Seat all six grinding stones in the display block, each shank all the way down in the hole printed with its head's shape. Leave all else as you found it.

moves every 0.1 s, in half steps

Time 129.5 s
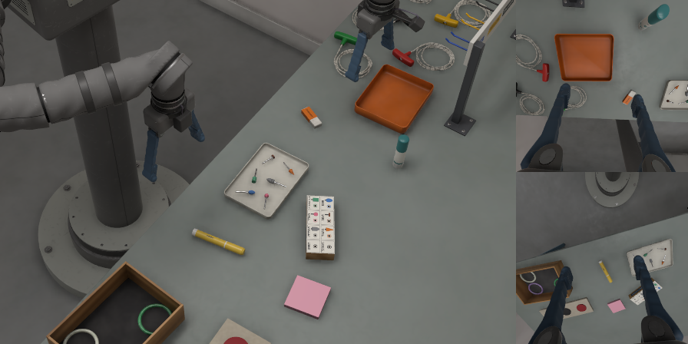C552 R467844526500600500567500574124e386785505 L576855606500600500433500426124e546805682

R500500500500500500460
R515508507500492500460
R537520515500482500460
R563532526500454500500
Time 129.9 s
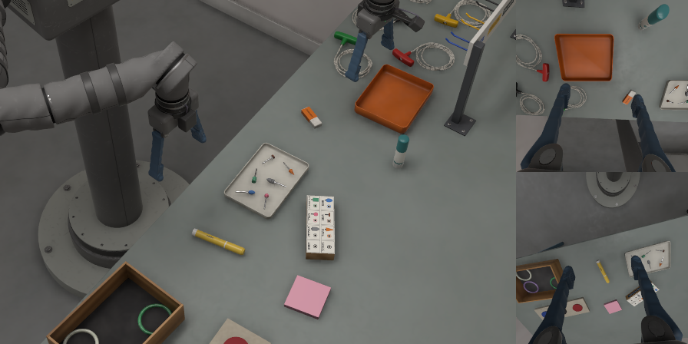C552 R470846527500600500563500578103e388785506 L576855606500600500433500426124e546805682

R582542533500420500460
R588548538500392500460
R590550539500374500460e591580537
R588550538499366497460e588584544
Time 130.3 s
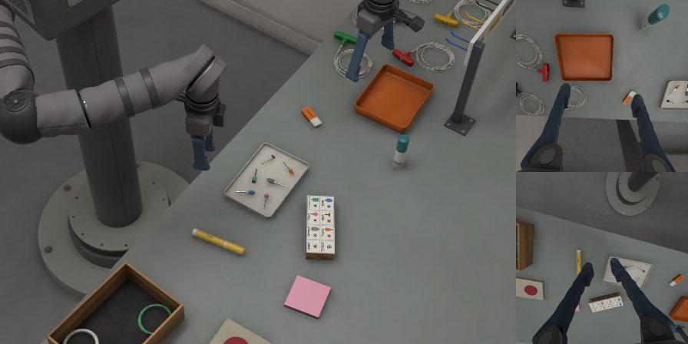C552 R483853533499600501511499599028e402794510 L576855606500600500433500426124e546805682

R586548537499364497481e583586549
R585548536499364497500e580582556
R583548535499362497500e579578562
R583550535499362497500e578576570
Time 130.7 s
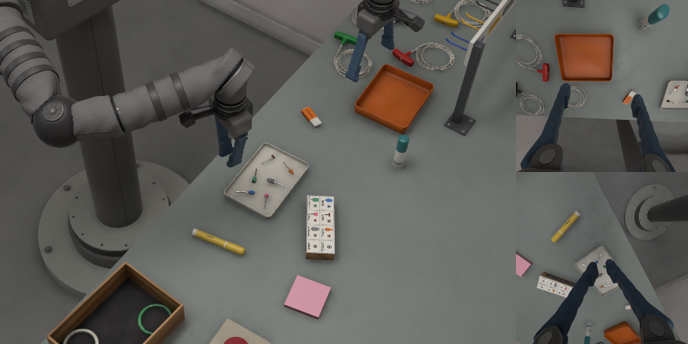C552 R497860539499600501440499580017e415807519 L576855606500600500433500426124e546805682

R583552535499362497500
R585554536499364497500
R585556536498364499500
R588558538498366499500
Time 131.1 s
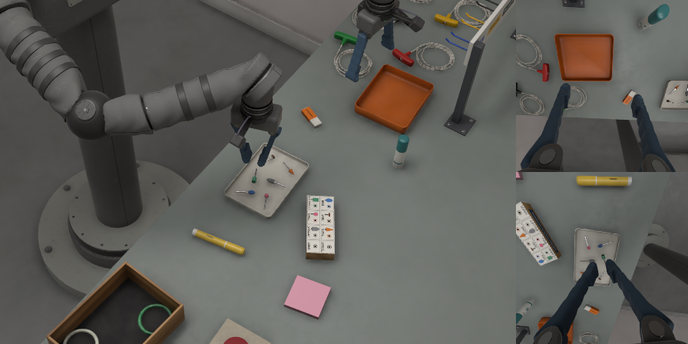C552 R510869544499600501402499518017e428817531 L576855606500600500433500426124e546805682

R590564539499368497500
R592570539499384497500
R590578539499406497500
R577574533497436497500
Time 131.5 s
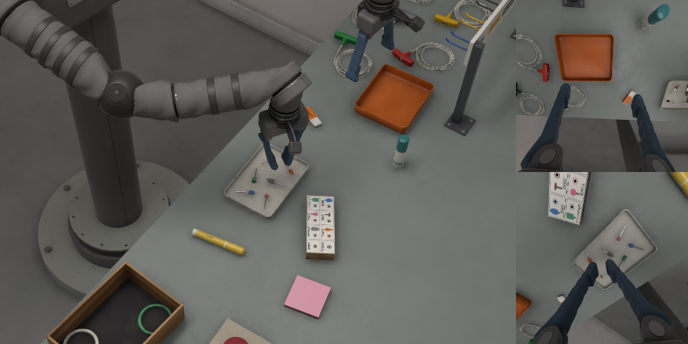C552 R524880551498600502409499458017e441820548 L576855606500600500433500426124e546805682

R555564523
R533544510
R517526501
hold
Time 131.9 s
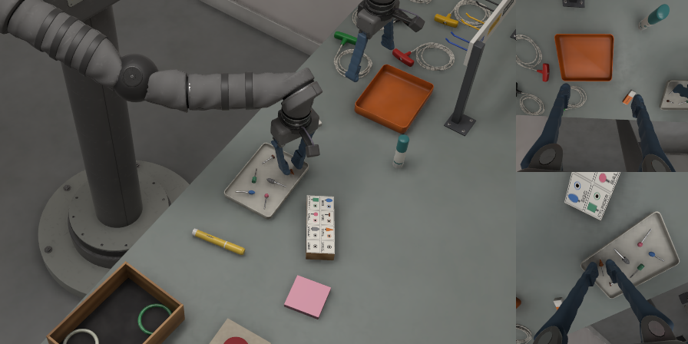C552 R530887553499600501414499449017e447819558 L576855606500600500433500426124e546805682

hold
hold
hold
R500500500500500500497
R502510501500502500500
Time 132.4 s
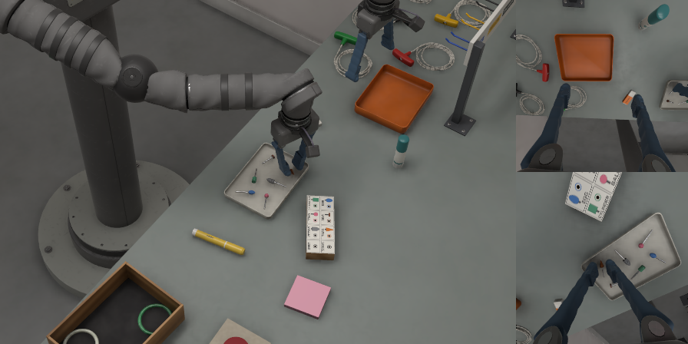C552 R530887553500600500414500449017e447819558 L576855606500600500433500426124e546805682

R503518499
R503524499
R503522499500502500500
R502518501
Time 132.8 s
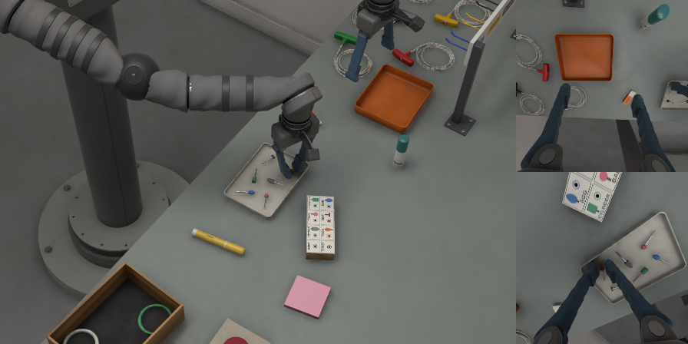C552 R530890552500600500413500450014e448819560 L576855606500600500433500426124e546805682

hold
R500506500
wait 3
R498502499500500500493
hold
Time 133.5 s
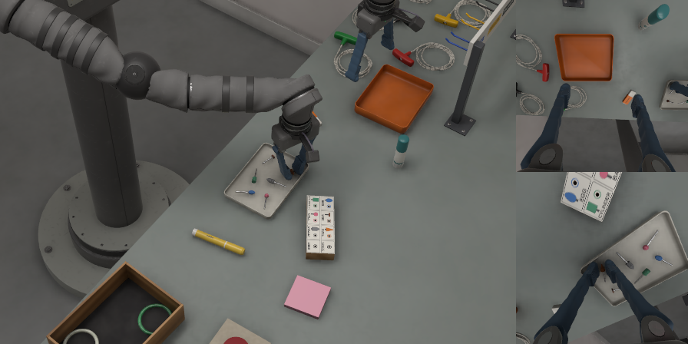C552 R531891553500600500413500450013e448819560 L576855606500600500433500426124e546805682

hold
hold
hold
hold
R500500500500500500497
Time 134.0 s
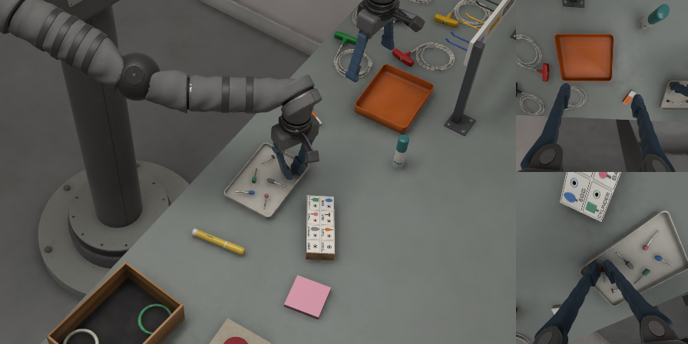C552 R530892553500600500413500450008e447819560 L576855606500600500433500426124e546805682

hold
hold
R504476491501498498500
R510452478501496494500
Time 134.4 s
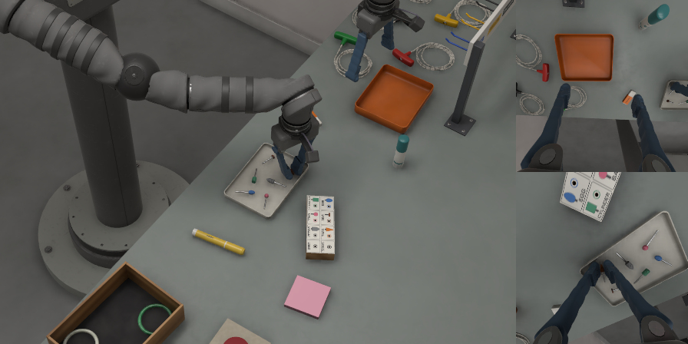C552 R530891552500600500413500450007e447819560 L576855606500600500433500426124e546805682

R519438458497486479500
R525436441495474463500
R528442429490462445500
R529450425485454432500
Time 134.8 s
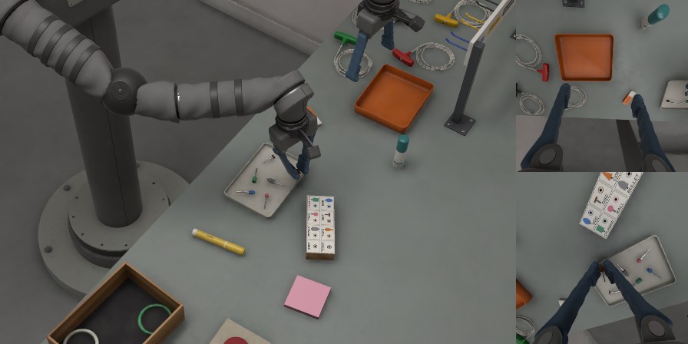C552 R534881544516599499421513441007e440822548 L576855606500600500433500426124e546805682

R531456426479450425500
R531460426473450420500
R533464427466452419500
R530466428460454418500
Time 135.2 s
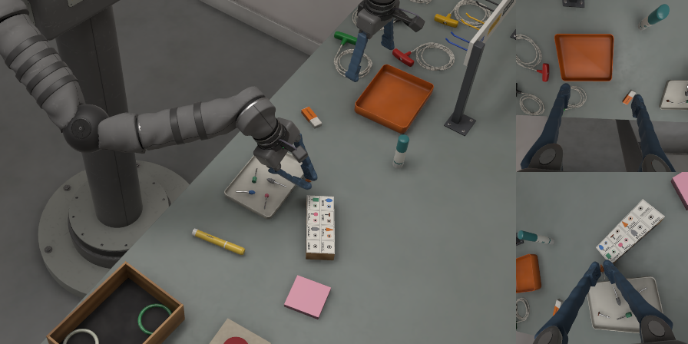C552 R539875533555583497449531420007e421833534 L576855606500600500433500426124e546805682

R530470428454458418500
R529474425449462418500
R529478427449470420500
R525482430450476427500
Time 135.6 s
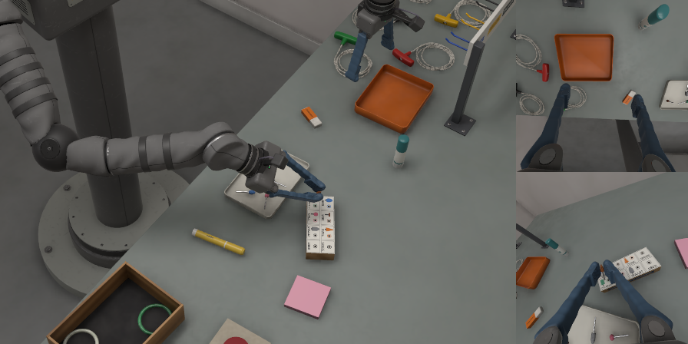C552 R544871523583556495477526406007e405842530 L576855606500600500433500426124e546805682

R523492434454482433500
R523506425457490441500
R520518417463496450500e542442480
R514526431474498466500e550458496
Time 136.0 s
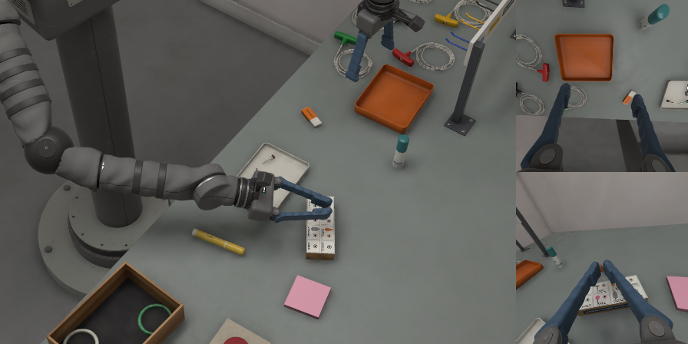C552 R549871511598520494493505400007e405838527 L576855606500600500433500426124e546805682

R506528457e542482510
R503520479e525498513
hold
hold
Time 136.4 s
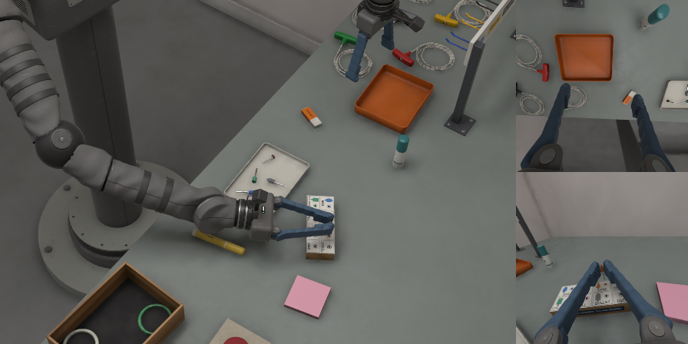C552 R549875506599511494494499400007e410835528 L576855606500600500433500426124e546805682

hold
hold
R500502500502500501500
R500500500503500508500
R500500500506500516500
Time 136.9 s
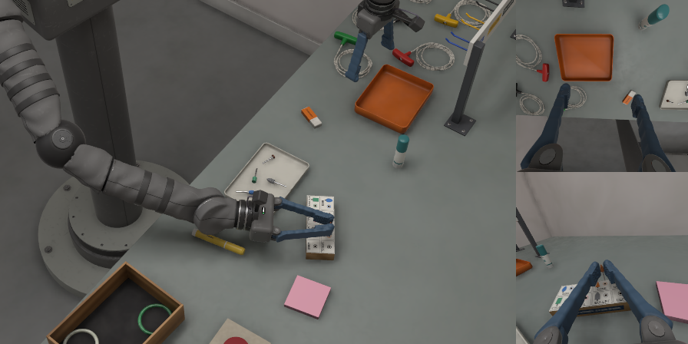C552 R549875505599512494494500400007e410835528 L576855606500600500433500426124e546805682

R500500500506500520500
R500504500506500520500e499470482
hold
hold
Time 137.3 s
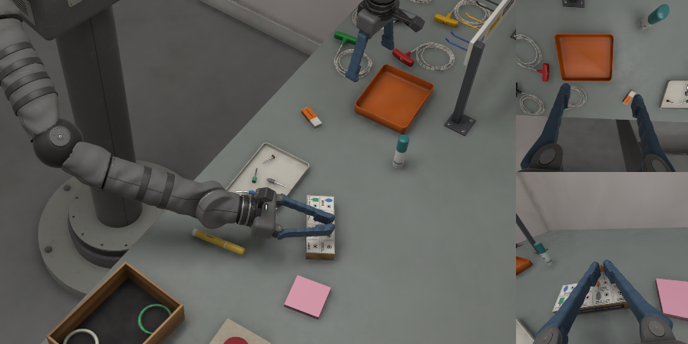C552 R550875505598521495494502400007e410831525 L576855606500600500433500426124e546805682

R498502499500500504500
hold
hold
hold
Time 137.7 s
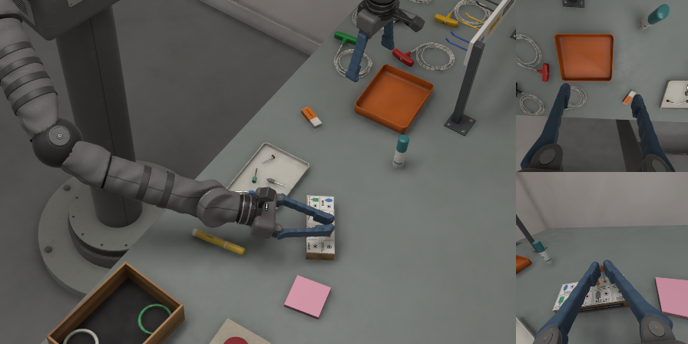C552 R549876505597524495494502400007e410830525 L576855606500600500433500426124e546805682

hold
R500502500501500498500
R500504500499500497500
R500506500
R500508500
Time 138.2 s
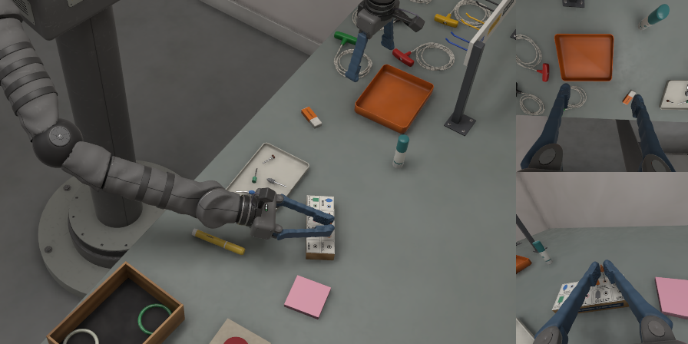C552 R549876505597523495494502400007e410831525 L576855606500600500433500426124e546805682

R500508500
R500508500
R500510500
R499510502
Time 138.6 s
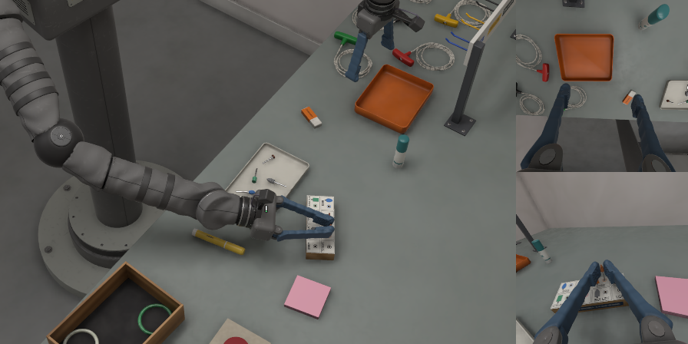C552 R549877505597523495494502400007e410831526 L576855606500600500433500426124e546805682

R500514500
R500512500
R500514500
R500512500
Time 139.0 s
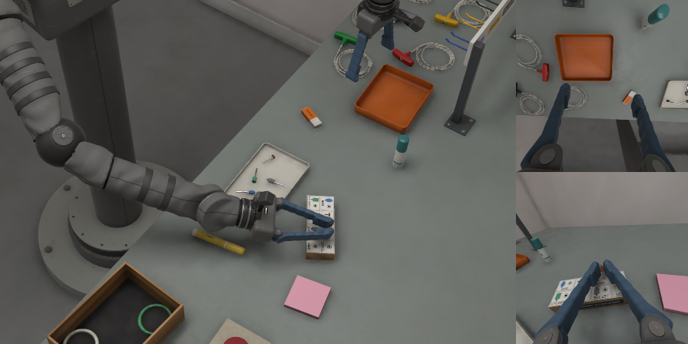C552 R549879505597523495494502400007e411832526 L576855606500600500433500426124e546805682

hold
R500504500
hold
hold
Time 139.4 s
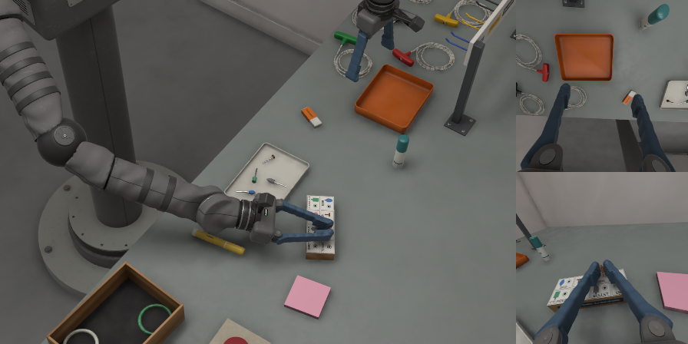C552 R549880505597523495494502400007e411832527 L576855606500600500433500426124e546805682

hold
R500500500500500500512
hold
hold
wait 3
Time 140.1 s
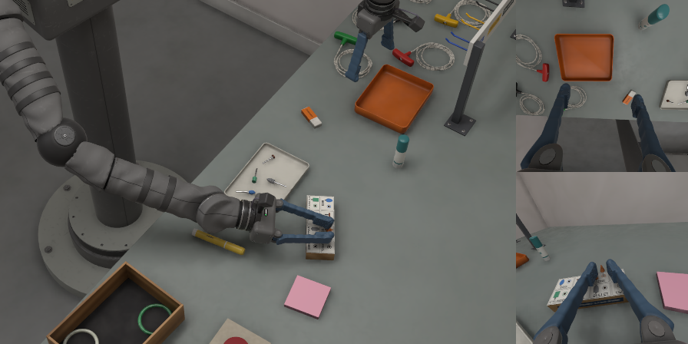C552 R549880505597523495494502400019e411832527 L576855606500600500433500426124e546805682

R490490508
R472474523499500502500
R455462546493496516500e424506463
R444460576482492540500e432460443
